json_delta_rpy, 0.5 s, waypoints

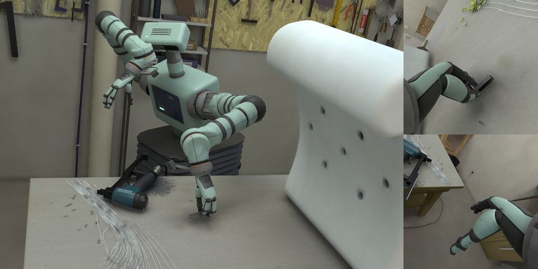R 459 90 184, 0 0 -100, 100 0 0, 81, tips 13 -10 103, 18 89 104, 3 90 105. L 501 617 28, -12 -13 -98, -9 -99 14, 4, tips 13 -29 104, 19 -45 106, 3 -47 105. Camera 1377 1439 730, -66 -66 -36, -73 67 13

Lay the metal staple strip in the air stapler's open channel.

{"right": {"position": {"x": -0.1, "y": -0.2, "z": 0.1}}, "left": {"position": {"x": -71.6, "y": -13.6, "z": 3.8}, "rotation": {"roll": 0.4, "pitch": 0.1, "yaw": 26.8}, "grip": 0.00, "thumb": {"thumb_x": 1.3, "thumb_y": -13.5, "thumb_z": -4.6}, "index": {"index_x": -2.0, "index_y": 8.5, "index_z": -3.2}, "middle": {"middle_x": 0.7, "middle_y": 3.7, "middle_z": -1.9}}}
